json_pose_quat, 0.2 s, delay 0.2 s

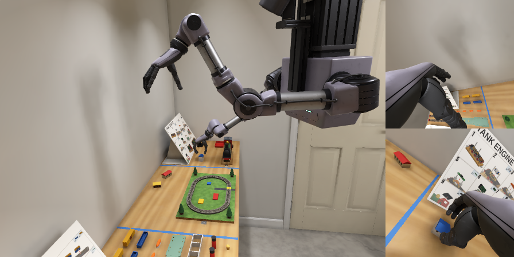R 330 -686 926, 0 0 -100, 85 -53 0, 42, tips 15 18 124, 23 76 125, 5 75 126, -11 40 66, -27 38 59. L 623 -33 1485, 0 0 -100, -100 0 0, 96, tips 15 12 123, 26 -105 124, 5 -106 125, -16 -106 122, -40 -102 103. Base. Camera 721 843 1606, -21 -93 -30, -97 23 -5
{"right": {"position": [0.330, -0.686, 0.926], "rotation": [0.001, -0.874, -0.485, 0.001], "gripper": 0.042, "thumb": [0.015, 0.018, 0.124], "index": [0.023, 0.076, 0.125], "middle": [0.005, 0.075, 0.126], "ring": [-0.011, 0.040, 0.066], "little": [-0.027, 0.038, 0.059]}, "left": {"position": [0.623, -0.033, 1.485], "rotation": [0.000, -0.707, 0.707, -0.001], "gripper": 0.096, "thumb": [0.015, 0.012, 0.123], "index": [0.026, -0.105, 0.124], "middle": [0.005, -0.106, 0.125], "ring": [-0.016, -0.106, 0.122], "little": [-0.040, -0.102, 0.103]}, "base": [0.000, 0.000, 0.000]}

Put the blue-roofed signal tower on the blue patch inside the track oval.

{"right": {"position": [0.329, -0.684, 0.889], "rotation": [-0.001, -0.876, -0.482, 0.002], "little": [-0.027, 0.037, 0.059]}}
